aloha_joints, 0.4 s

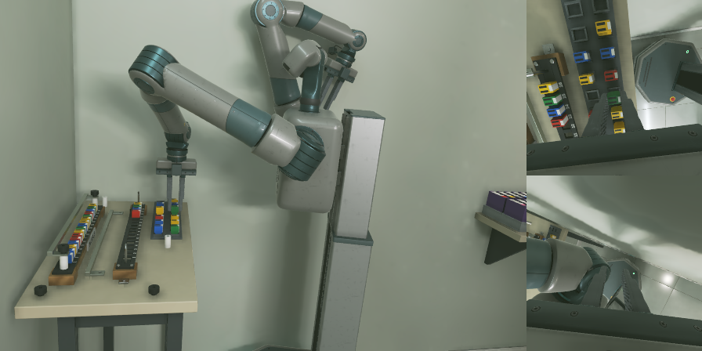R joints 155 -8 16 132 9 92 77, -7 -305 416, 33 -6 -94, -83 -50 -26, 30. L joints 118 8 -124 117 -74 53 21, 468 -3 53, 0 0 -100, -96 -28 0, 24. Torso joints 686. Base. Camera 106 1353 545, 5 -97 -25, -99 -8 9
[2.067, 0.144, -2.163, 2.041, -1.293, 0.925, 0.364, 0.19, 2.706, -0.137, 0.275, 2.302, 0.149, 1.602, 1.350, 0.24, 0.686, 0.000, 0.000, 0.000]

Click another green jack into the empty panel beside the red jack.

[2.103, 0.301, -2.143, 2.012, -1.236, 0.964, 0.181, 0.00, 2.704, -0.138, 0.274, 2.305, 0.149, 1.601, 1.350, 0.24, 0.686, 0.000, 0.000, 0.000]
